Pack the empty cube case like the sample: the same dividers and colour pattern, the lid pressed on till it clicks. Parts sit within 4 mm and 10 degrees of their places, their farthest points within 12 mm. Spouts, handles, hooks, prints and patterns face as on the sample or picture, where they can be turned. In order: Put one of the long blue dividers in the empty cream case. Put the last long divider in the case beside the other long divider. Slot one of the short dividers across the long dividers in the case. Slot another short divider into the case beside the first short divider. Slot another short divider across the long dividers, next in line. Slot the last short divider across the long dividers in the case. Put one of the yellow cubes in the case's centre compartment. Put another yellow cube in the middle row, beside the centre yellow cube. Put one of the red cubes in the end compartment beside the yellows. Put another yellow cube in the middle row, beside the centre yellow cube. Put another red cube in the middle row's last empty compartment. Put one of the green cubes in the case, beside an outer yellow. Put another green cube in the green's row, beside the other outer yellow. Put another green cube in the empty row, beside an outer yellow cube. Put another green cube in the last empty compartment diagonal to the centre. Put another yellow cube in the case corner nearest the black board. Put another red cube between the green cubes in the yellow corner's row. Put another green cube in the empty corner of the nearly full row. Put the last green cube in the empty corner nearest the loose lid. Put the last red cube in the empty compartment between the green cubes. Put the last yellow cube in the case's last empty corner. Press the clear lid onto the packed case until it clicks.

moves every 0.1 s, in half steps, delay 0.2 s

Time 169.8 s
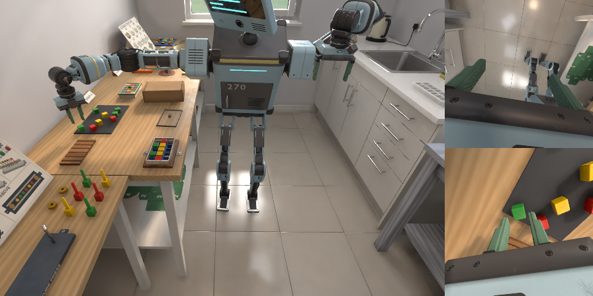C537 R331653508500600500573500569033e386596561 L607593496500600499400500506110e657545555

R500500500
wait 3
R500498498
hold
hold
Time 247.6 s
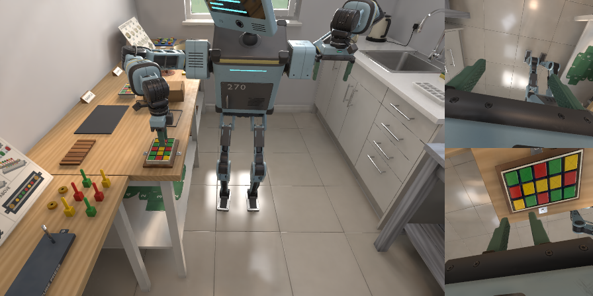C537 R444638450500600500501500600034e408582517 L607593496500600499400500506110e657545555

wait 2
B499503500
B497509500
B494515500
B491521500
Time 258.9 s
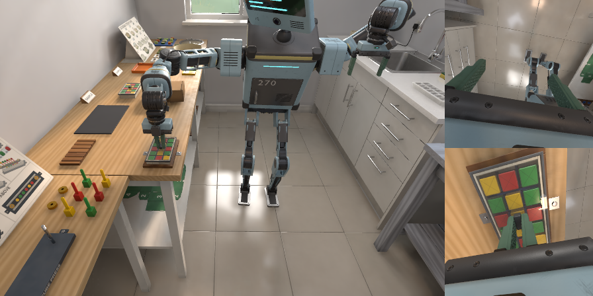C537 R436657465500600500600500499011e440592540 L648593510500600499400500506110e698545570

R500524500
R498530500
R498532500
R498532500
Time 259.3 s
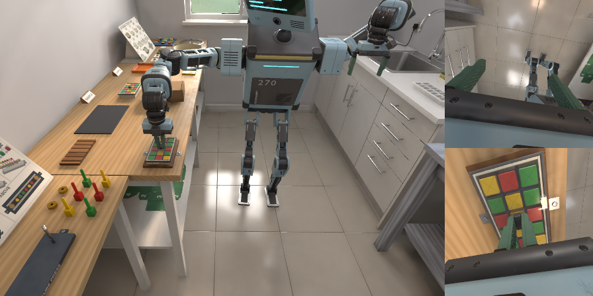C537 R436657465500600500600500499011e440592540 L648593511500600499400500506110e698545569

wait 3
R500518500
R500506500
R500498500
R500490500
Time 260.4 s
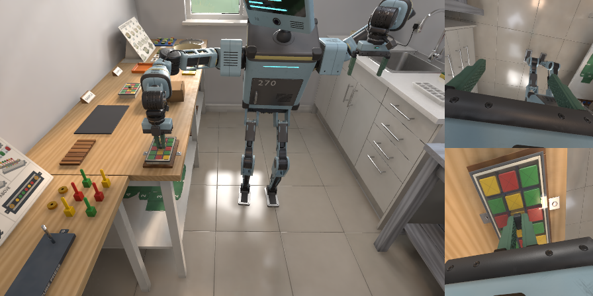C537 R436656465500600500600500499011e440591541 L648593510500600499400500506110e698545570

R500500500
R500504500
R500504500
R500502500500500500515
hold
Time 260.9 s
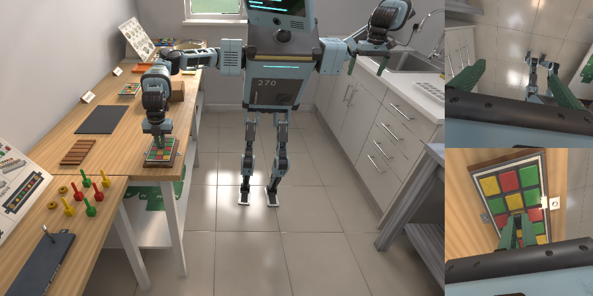C537 R436657465500600500600500499011e440592541 L648593510500600499400500506110e698545570

hold
R500502500
R500500500500500500521
R500492500
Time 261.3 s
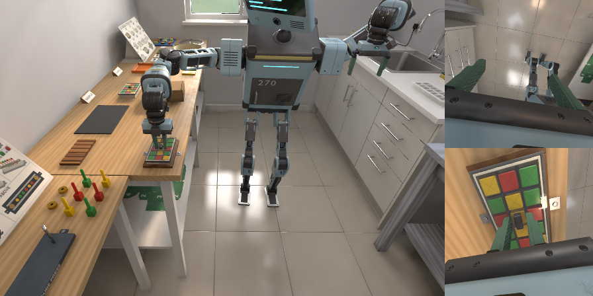C537 R436657465500600500600500499026e440592540 L648593510500600499400500506110e698545570

R502482500500500500513
R500464500
R500446500500500500509
R500426500
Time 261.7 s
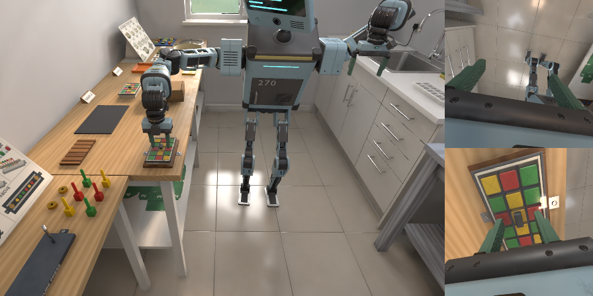C537 R436655465500600500600500499053e440591541 L648593510500600499400500506110e698545570

R500418500500500500506
R500422500
R500436500
R500458500
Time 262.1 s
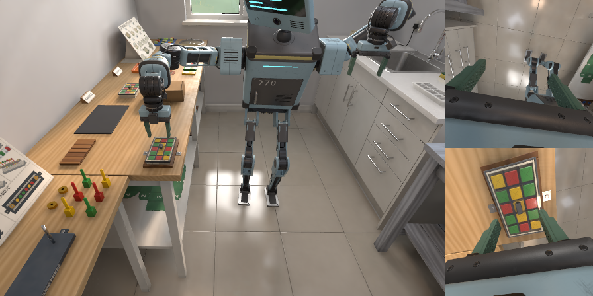C537 R436640465500600500600500499068e440585541 L648593510500600499400500506110e698545570

R500476500
R500490500
R500496500502500500503
hold
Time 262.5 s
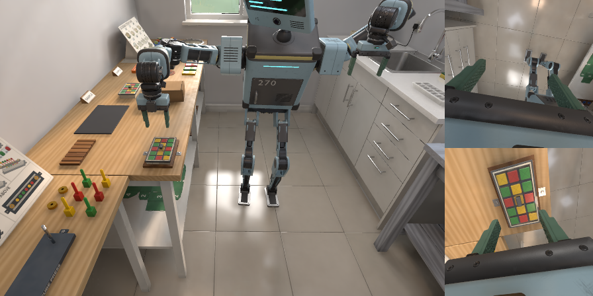C537 R436630465500600500600500499068e441581541 L648593510500600499400500506110e698545570

hold
hold
hold
hold
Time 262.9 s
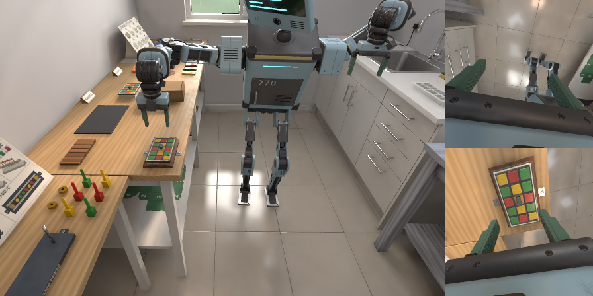C537 R436630465500600501600500499071e442580541 L648593510500600499400500506110e698545570

hold
hold
hold
hold
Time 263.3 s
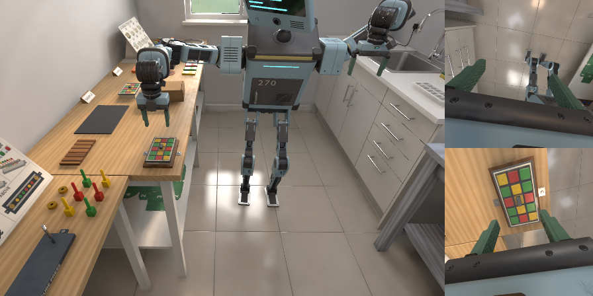C537 R436630465500600501600500499071e442580541 L648593510500600499400500506110e698545570

hold
hold
hold
hold
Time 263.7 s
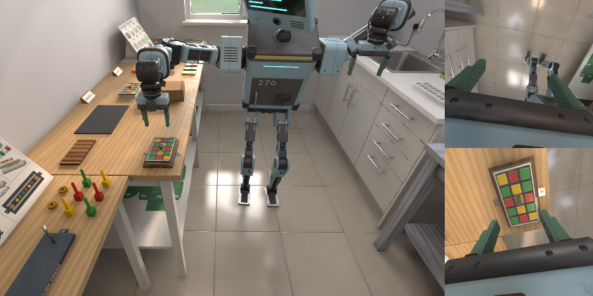C537 R436630465500600501600500499071e442580541 L648593510500600499400500506110e698545570

done
